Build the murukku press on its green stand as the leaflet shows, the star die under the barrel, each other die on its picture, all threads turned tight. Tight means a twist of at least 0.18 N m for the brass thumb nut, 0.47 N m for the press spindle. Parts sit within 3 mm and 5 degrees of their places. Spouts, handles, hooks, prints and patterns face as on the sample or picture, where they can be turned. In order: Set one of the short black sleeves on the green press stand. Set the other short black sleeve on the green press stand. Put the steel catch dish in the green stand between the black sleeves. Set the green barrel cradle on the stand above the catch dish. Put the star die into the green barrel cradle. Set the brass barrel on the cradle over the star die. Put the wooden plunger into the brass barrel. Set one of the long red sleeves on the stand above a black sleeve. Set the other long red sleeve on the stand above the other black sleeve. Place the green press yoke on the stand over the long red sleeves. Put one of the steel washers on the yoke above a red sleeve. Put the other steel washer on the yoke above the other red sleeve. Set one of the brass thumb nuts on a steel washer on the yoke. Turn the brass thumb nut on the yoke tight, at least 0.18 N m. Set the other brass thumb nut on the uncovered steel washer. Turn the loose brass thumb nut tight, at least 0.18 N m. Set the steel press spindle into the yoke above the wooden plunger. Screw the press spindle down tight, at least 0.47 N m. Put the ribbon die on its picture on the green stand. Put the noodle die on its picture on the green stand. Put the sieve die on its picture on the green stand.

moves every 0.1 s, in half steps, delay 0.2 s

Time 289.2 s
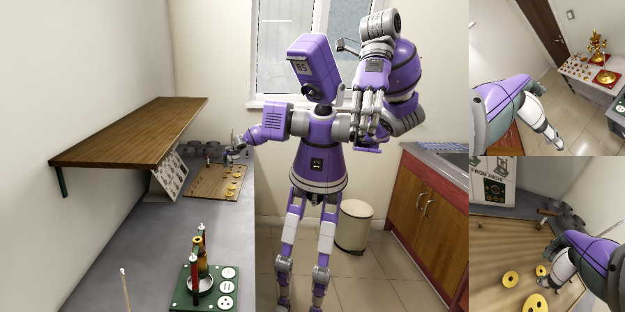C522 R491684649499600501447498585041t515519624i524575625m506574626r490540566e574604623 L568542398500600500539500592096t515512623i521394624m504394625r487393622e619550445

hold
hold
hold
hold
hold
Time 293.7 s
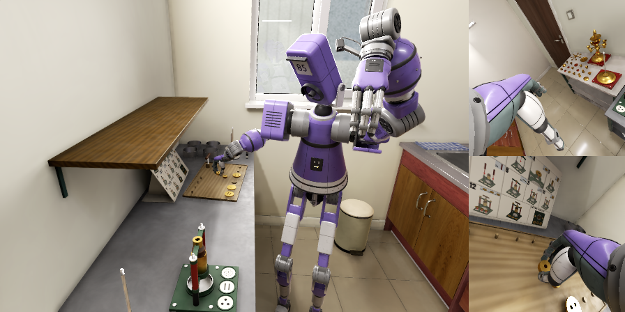C522 R474678609493599509425489565020t516527624i524563625m505562625r490543556e562611624 L568542398500600500539500592096t515512623i521394624m504394625r487393622e619550445

R457492406496474495500
R457488406499474494500
R458486409499472494500
R458484409497470493500
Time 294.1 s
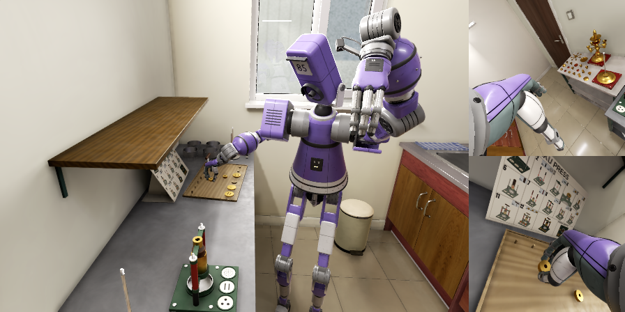C522 R465677591495600507415492551020t516527624i524563625m505562625r490543556e547616623 L568542398500600500539500592096t515512623i521394624m504394625r487393622e619550445

R459482407496470492500
R458480409498468492500e414500481
R457478411498466492500e412490480
R459478414497466493500e419486477
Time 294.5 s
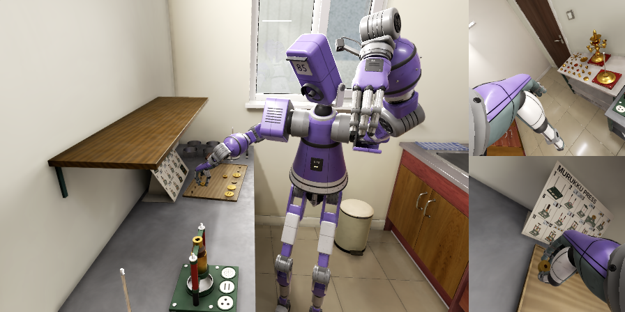C522 R456673570499600505405498530020t516527624i524563625m505562625r490543556e529618619 L568542398500600500539500592096t515512623i521394624m504394625r487393622e619550445

R463480419497468493500e426486474
R469480431499472494500t500514496i499493498m500493497
R477486451499480494500t500516496i499492498m500492497
R486492474499490497500
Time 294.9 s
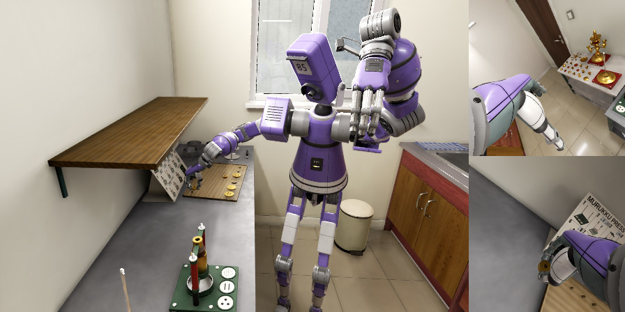C522 R448668553504600504400504506020t516527624i524563625m505562625r490543556e512615613 L568542398500600500539500592096t515512623i521394624m504394625r487393622e619550445

R493496488t501517495
hold
hold
hold
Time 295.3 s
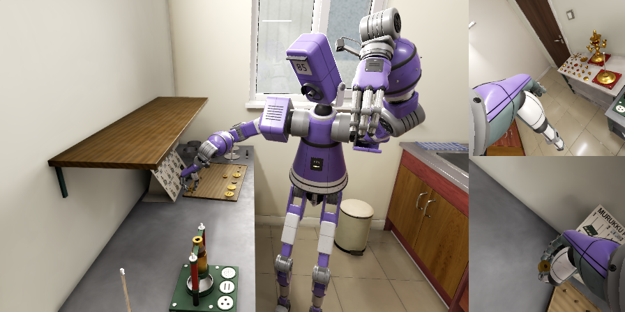C522 R446667549505600504400505502020t515528624i525563625m506562626r490543556e508614612 L568542398500600500539500592096t515512623i521394624m504394625r487393622e619550445

B502500499
B506501500
R500500500 B508501500
hold
hold
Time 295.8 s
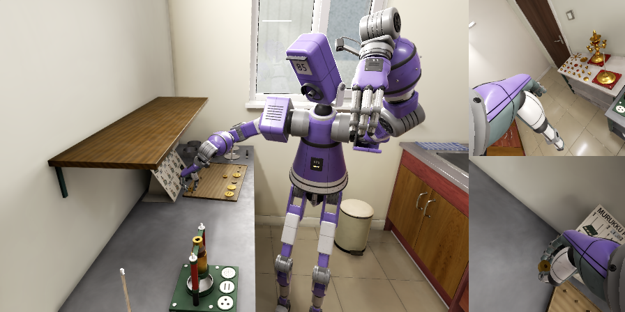C522 R446667548505600504400505502020t515528624i525563625m506562626r490543556e508615610 L567542397500600500539500592096t515512623i521394624m504394625r487393622e619550443

hold
hold
hold
hold
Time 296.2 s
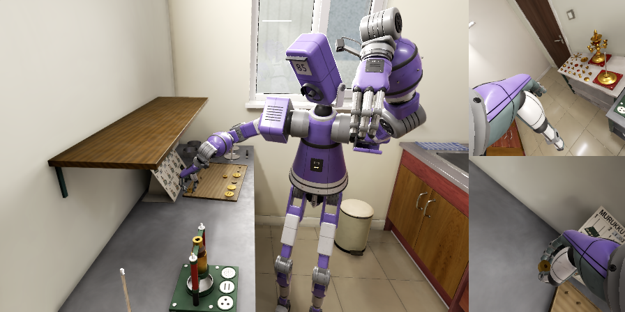C522 R446667548505600504400505502020t515528624i525563625m506562626r490543556e508615610 L567542397500600500539500592096t515512623i521394624m504394625r487393622e619550443

hold
hold
R506502480498496503500
R515504457498492506500i498491497
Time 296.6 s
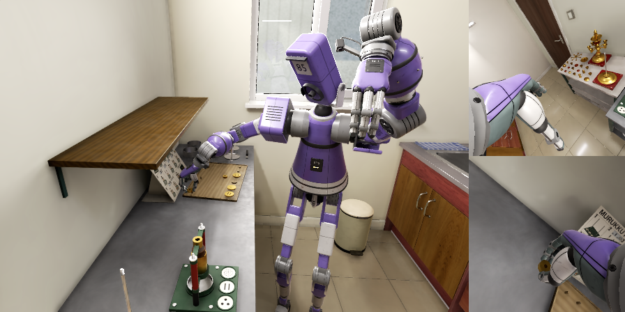C522 R446667547505600504400505502020t515528624i525563625m506562626r490543556e508615610 L567542396500600500539500592096t515512623i521394624m504394625r487393622e619550443

R522506431498488511500
R526506414496484514500
R530506402494482513500e461510462
R530504397492482512500e451506450
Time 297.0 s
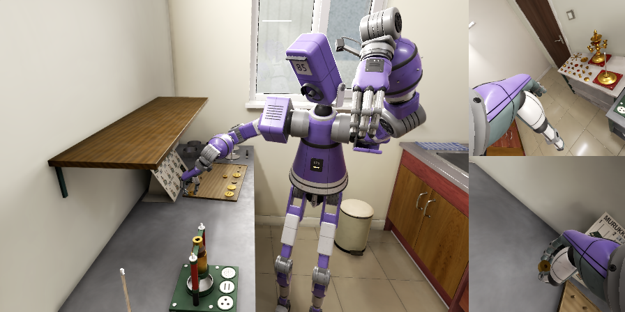C522 R449669536498600503400499495020t515528624i524563625m505562626r490543556e504617605 L567542396500600500539500592096t515512623i521394624m504394625r487393622e619550443

R527500395493484510500e448510441
R525494394494484508500
R523482395497484505500
R519472397499484502500
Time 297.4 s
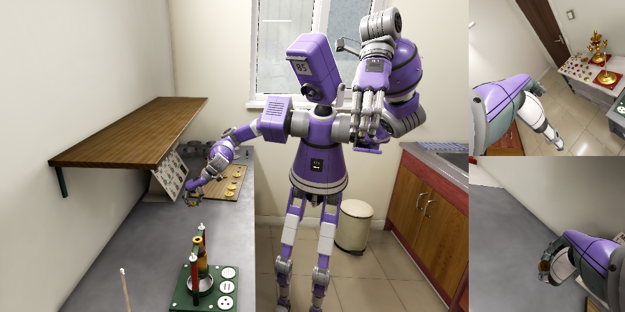C522 R455669513490599498402489482020t515528624i524563625m505562626r490543556e493619592 L567542396500600500539500592096t515512623i521394624m504394625r487393622e618550443

R514466401498482499500
R511458397498480499500
R511456401499478497500
R509452400499474497500
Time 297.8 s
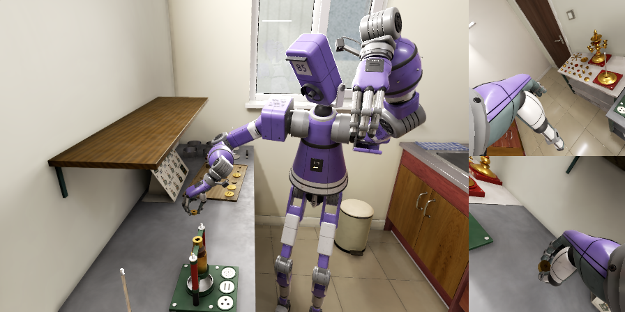C522 R459663490488599495405488470020t515528624i524563625m505562626r490543556e484622574 L567542396500600500539500592096t515512623i521394624m504394625r487393622e618550443

R506450401499472497500
R505448402501472496500
R507446404501472496500
R508446406499472497500
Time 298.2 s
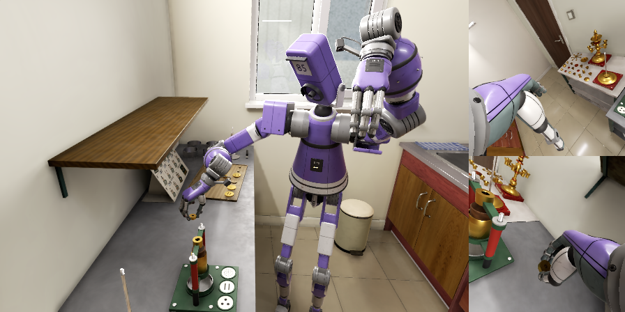C522 R461651466492600495414491450020t515528624i524563625m505562626r490543556e482625554 L567542396500600500539500592096t515512623i521394624m504394625r487393622e618550443

R510444406501472498500
R512444407501474498500
R515446406501474498500
R518448401501472498500
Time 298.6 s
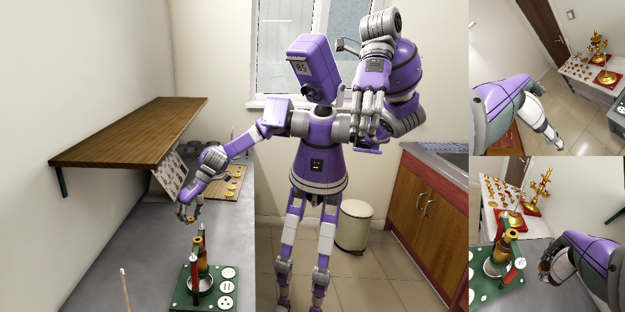C522 R463641448495600495424493435020t515528624i524563625m505562626r490543556e482622534 L567542396500600500539500592096t515512623i521394624m504394625r487393622e618550443

R521460401501472498500
R521478401501472498500t503517495
R520500402501474498500
R519518414501478498500
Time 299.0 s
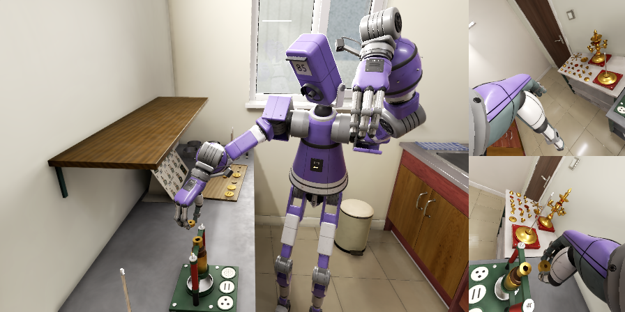C522 R467631426498600497440496420020t515528624i524563625m505562626r490543556e486615513 L567542396500600500539500592096t515512623i521394624m504394625r487393622e618550443

R514528440500484500500
R505530467500492500500
R501522488500496500500
Rt500514496i498492497m501493497
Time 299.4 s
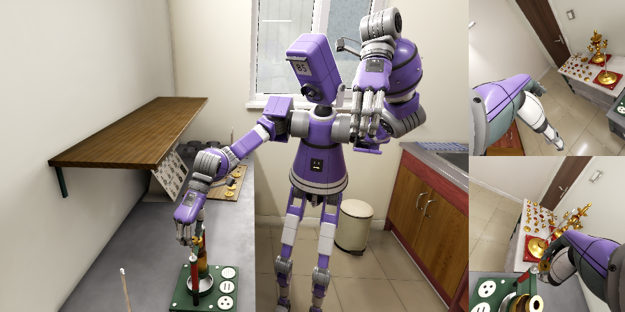C522 R471635410499600498453498412020t516527624i524563625m505562626r490543556e492611502 L567542396500600500539500592096t515512623i521394624m504394625r487393622e618550443

R500502500t500512497i498493498m501495498
hold
R500502500
R498510499499500502500
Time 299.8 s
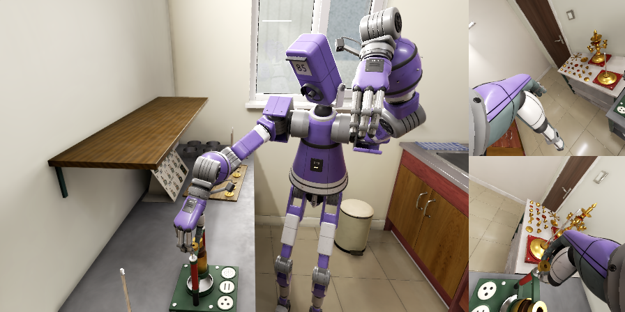C522 R471636409499600498453498412021t515527624i524563625m507562626r490543556e493612502 L567542396500600500539500592096t515512623i521394624m504394625r487393622e618550443

R497518498
R498520499
R500518500t501514497m500494498
R500518500t501514496
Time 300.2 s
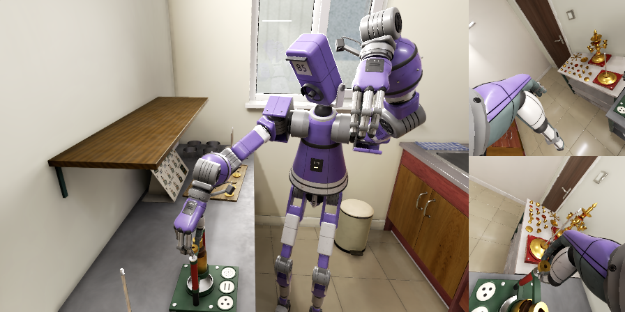C522 R470640409498600498454497411021t515527624i524563625m507562626r490543556e493613503 L567542396500600500539500592096t515512623i521394624m504394625r487393622e618550443

R500516500500504500500m499493497
R500510500498516499500t501515496i499492498
R500504500498530499500
R500502500500536500500t502517495i499491497m500492497e509498489
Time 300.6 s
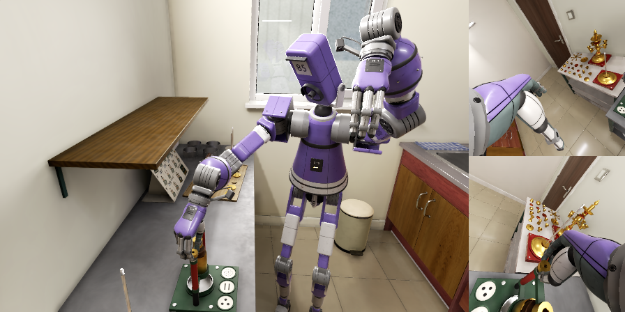C522 R470643409498600497449497414020t515527624i524563625m506562625r490543556e494615503 L567542396500600500539500592096t515512623i521394624m504394625r487393622e618550443

R500502500502536501500i498491497
R500502500502536501500t503517495
R499502502500536500500
R500502500500534500500
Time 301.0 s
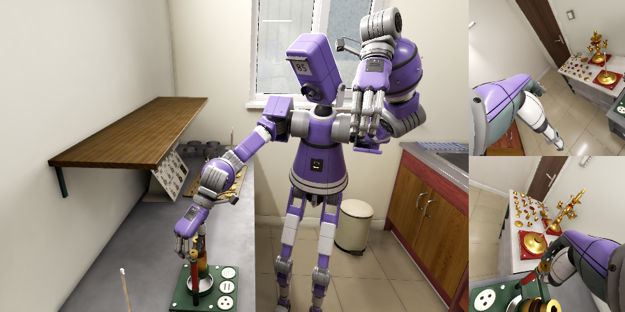C522 R470643409498600498430497428020t514527624i524563625m506562625r490543556e496614500 L567542396500600500539500592096t515512623i521394624m504394625r487393622e618550443

R500502500500528500500
R500502500500516500500
hold
hold
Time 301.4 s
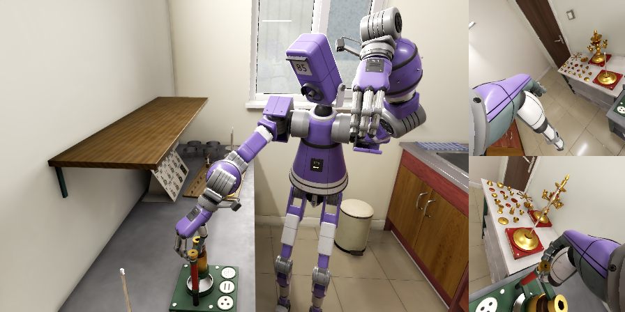C522 R470643409497600498415497447020t515527624i524563625m506562625r490543556e500613496 L567542396500600500539500592096t515512623i521394624m504394625r487393622e618550443

Rt502513497i499493498m500494498
Rt500504499i500498499m500498499
Rt500499500i500501500m500501500
Rt500499500i500501500m500501500
Rt500498500i500502500m500502500
Rt500498500i500502500m500502500
Rt500495500i499506500m500508500r500499501
R500500500t500493500i500509500m500512500r500499505
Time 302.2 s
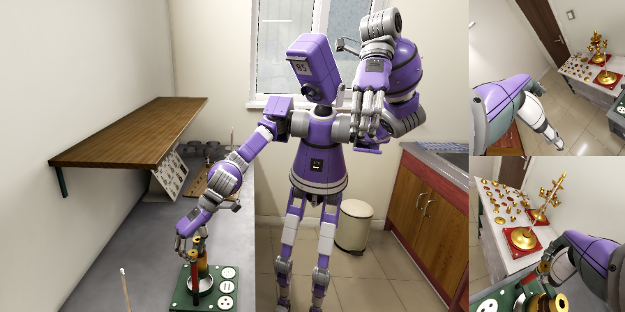C522 R470643409497600498415497447026t515524624i524566625m506564626r490543556e500613496 L567542396500600500539500592096t515512623i521394624m504394625r487393622e618550443

Rt500496500i500507500m500509500r500499505
Rm500504500r500499505
Rr500499505
Rr500499504
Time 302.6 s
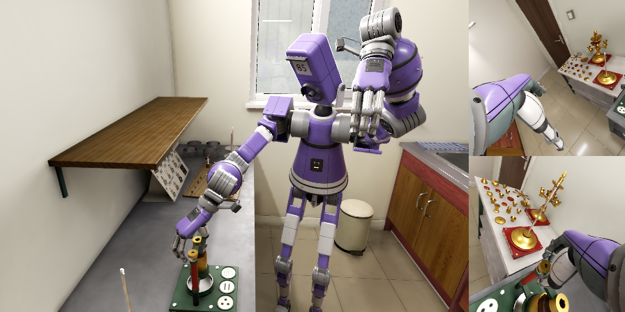C522 R470643409497600498415497447041t515519624i524574625m506575626r490542561e500613496 L567542396500600500539500592096t515512623i521394624m504394625r487393622e618550443

hold
hold
R492496494501500498500r500500501
R486494486502500497500
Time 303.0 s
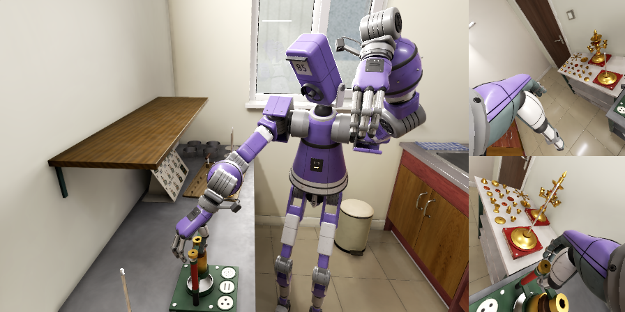C522 R470643409497600498415497447041t515519624i524575625m506575626r490541565e500613496 L567542396500600500539500592096t515512623i521394624m504394625r487393622e618550443

R491494477502500497500
R497500472
R491500470500500500500t502504500
R479500474500500500500t502506500
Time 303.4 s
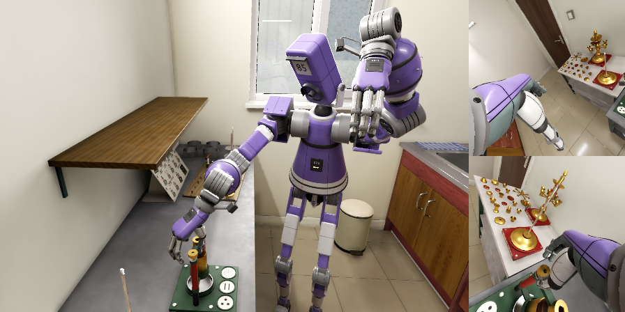C522 R468642405500600500415500447046t513514624i524575625m506575626r490541566e502608491 L567542396500600500539500592096t515512623i521394624m504394625r487393622e618550443

R470500487t501508500
R466500501t499509499
R467500517t496509499
R474502528t493505499
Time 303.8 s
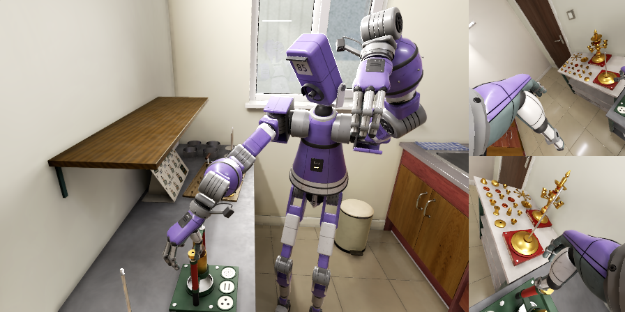C522 R464642401500600500415500447041t521518625i524575625m506575626r490541566e505602487 L567542396500600500539500592096t515512623i521394624m504394625r487393622e619550443

R489504534t492500500
R505504535t493495500
R521504526t495493501
R530502513t497491501
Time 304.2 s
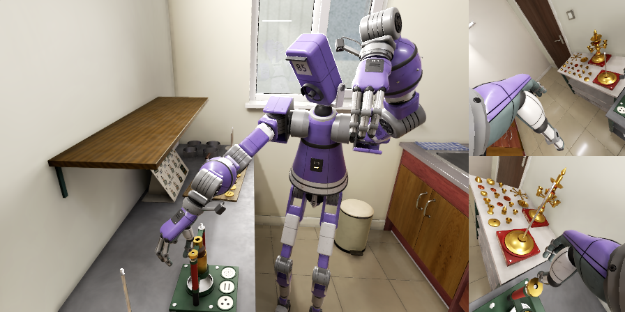C522 R461642406500600500415500447032t515528623i524575625m506575626r490541566e500607493 L567542396500600500539500592096t515512623i521394624m504394625r487393622e618550443

R530502498t500491501
R529502486t503491501
R522500474t505494501
R510500468t507498501
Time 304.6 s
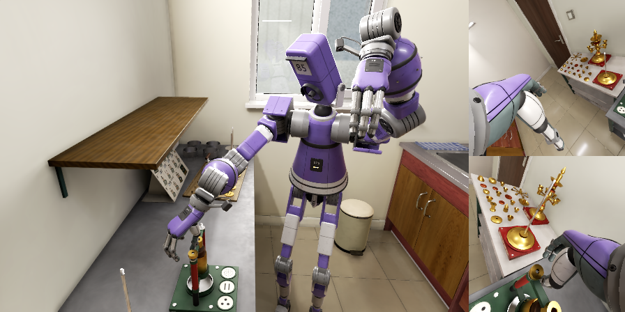C522 R466642409500600500415500447041t508519624i524575625m506575626r490541566e500610494 L567542396500600500539500592096t515512623i521394624m504394625r487393622e618550443

R494500469t507501501
R481500475t505504500
R470500487t503506500
R467500499t501508500
